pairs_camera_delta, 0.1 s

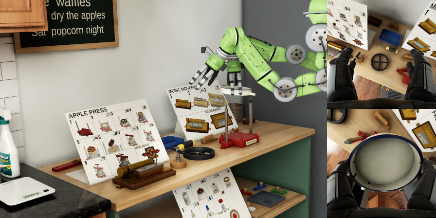R 353 -95 2179, 8 97 21, 4 -22 98, 126, tips 19 -71 146, 18 88 137, -18 91 136, -18 -73 145. L 168 -118 1960, -53 74 41, 44 -17 88, 126, tips 18 74 147, 18 -74 147, -18 -74 147, -18 74 147. Base. Camera 592, -4 -98 -19

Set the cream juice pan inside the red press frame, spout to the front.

R: position x=+10 y=+45 z=-14 rotation rx=-0.1 ry=+3.1 rz=-3.2 thumb thumb_x=+0 thumb_y=+31 thumb_z=+4 index index_x=+0 index_y=-42 index_z=+13 middle middle_x=+0 middle_y=-44 middle_z=+14 ring ring_x=+0 ring_y=+60 ring_z=+2 | L: position x=+0 y=+0 z=+0 thumb thumb_x=+0 thumb_y=+1 thumb_z=+0 | base forward=+0 left=+0 turn_left=+0.0
